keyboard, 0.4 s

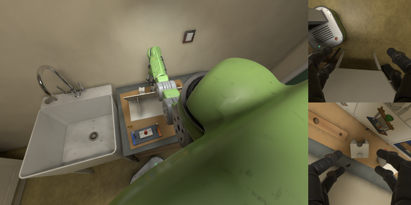R 0 697 657, -1 100 -1, -66 -1 -75, 62, tips 18 -39 147, 18 39 147, -18 38 147, -18 -39 147. L -395 675 -285, 0 100 0, -95 0 -31, 101, tips 18 58 147, 18 -58 147, -18 -58 147, -18 59 147. Base. Camera 839, 0 84 54, 100 0 0

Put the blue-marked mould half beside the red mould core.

R> d1 f12 w1 e1
